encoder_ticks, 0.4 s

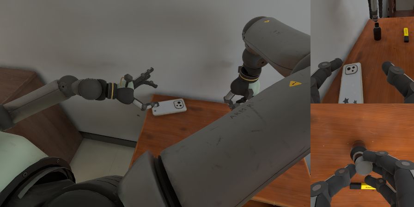R joints 113 53 -131 74 -73 16 -171, 571 -508 863, 0 -6 -100, 16 -99 6, 21, tips 0 -18 145, 23 10 144, 0 21 147, -23 10 144. L joints 40 22 -57 109 -32 -23 129, 521 -182 919, 35 -88 -33, -93 -28 -25, 63, tips 0 41 145, 23 -103 129, 0 -39 147, -23 -103 129. Torso joints 656. Camera 77 -314 1408, 62 18 -76, 22 -97 -5
3338,2652,555,2889,1216,2229,108,21,0,-18,145,23,10,144,0,21,147,-23,10,144,2506,2294,1399,3287,1683,1782,3511,63,0,41,145,23,-103,129,0,-39,147,-23,-103,129,656

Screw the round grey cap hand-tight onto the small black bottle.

3336,2653,556,2899,1218,2222,113,6,0,-8,141,23,9,144,0,5,142,-23,10,144,2506,2294,1399,3287,1683,1782,3511,63,0,41,145,23,-103,129,0,-40,147,-23,-103,129,656
